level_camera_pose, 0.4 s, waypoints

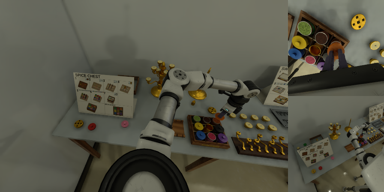R 480 570 353, -1 100 0, 79 0 61, 14. Base. Head 0 48. Camera 696, 0 74 67, 100 0 0
R620643338499600500579500561014 B500500500 E500500

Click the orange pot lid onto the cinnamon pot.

R620651337499600500579501561000 E501501
